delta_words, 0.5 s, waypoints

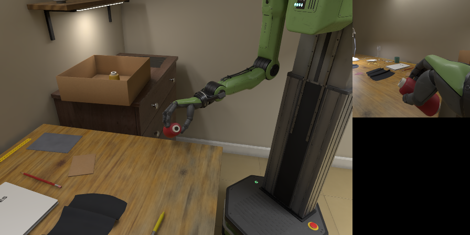R -3 457 763, -34 70 -62, -89 -46 -3, 39, tips 15 20 124, 20 73 125, 4 73 125, -12 74 122. Camera 1322, 0 48 88, 100 0 0

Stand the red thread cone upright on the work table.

R left 14 up 10 tipnear 26 cw 5 tipright 4 close 15t498528492i500485497m500492498r500496500
